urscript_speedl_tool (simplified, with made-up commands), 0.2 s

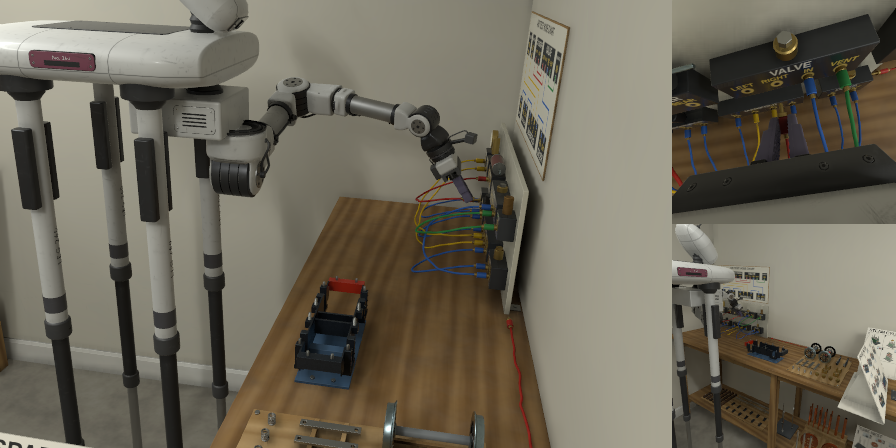R 356 518 1521, 56 82 -11, -18 0 -98, 12. Base. Camera 717, 1 37 93, 100 -4 0

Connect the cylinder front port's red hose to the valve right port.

speedl(in_tool([0.004, -0.001, 0.008, 0.00, 0.00, 0.00]), a=5)
rq_move(254)
set_base([0.000, 0.000, 0.00])
